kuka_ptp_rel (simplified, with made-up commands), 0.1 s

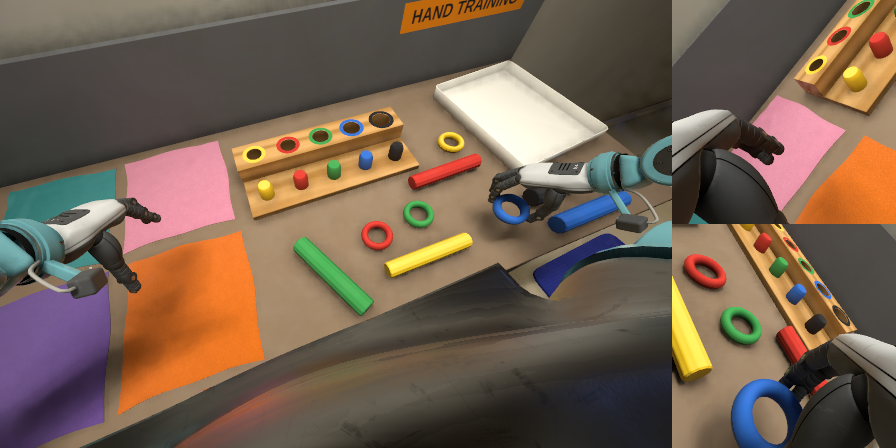R joints -46 41 56 122 86 -69 -40, 262 -473 890, 0 0 -100, 89 45 0, 62, tips 15 8 124, 21 86 126, 4 84 125. L joints 46 57 -44 143 44 -88 52, 398 197 963, 0 0 -100, -97 26 0, 96, tips 15 12 123, 21 -106 124, 4 -106 125. Torso joints 301. Base. Head -22 61. Camera 131 -25 1338, 45 -18 -87, -38 -93 0

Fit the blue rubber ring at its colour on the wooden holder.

R: PTP_REL {A1 1.97, A2 3.14, A3 -3.08, A4 0.23, A5 -0.81, A6 0.92, A7 2.22}
R: GRIP(47.3)
